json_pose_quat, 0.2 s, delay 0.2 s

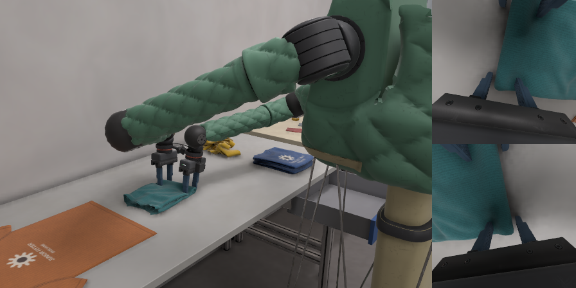R 665 54 819, 5 12 -99, 11 -99 -12, 48. L 794 67 818, -8 11 -99, -10 99 12, 48. Base. Camera -353 1113 1473, 61 -73 -31, -77 -64 0
{"right": {"position": [0.665, 0.054, 0.819], "rotation": [0.061, -0.996, -0.052, -0.029], "gripper": 0.048}, "left": {"position": [0.794, 0.067, 0.818], "rotation": [0.039, 0.052, -0.996, -0.057], "gripper": 0.048}, "base": [0.000, 0.000, 0.000]}

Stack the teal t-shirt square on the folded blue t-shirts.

{"right": {"position": [0.665, 0.057, 0.818], "rotation": [0.061, -0.996, -0.052, -0.028], "gripper": 0.041}, "left": {"position": [0.793, 0.070, 0.817], "rotation": [0.039, 0.052, -0.996, -0.058], "gripper": 0.041}}
